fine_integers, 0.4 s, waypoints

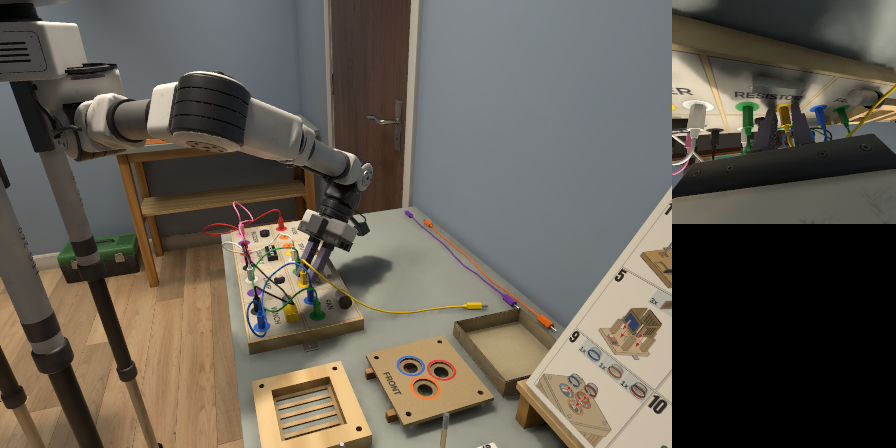R 590 -168 842, -54 -32 -77, 51 -86 0, 20. Base. Camera 455 -869 1285, 25 87 -43, 96 -28 -3
59032,-16780,84233,27045,7330,-9631,2046,0,0,0

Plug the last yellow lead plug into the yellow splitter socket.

59283,-16665,85550,27123,7380,-9584,2309,0,0,0
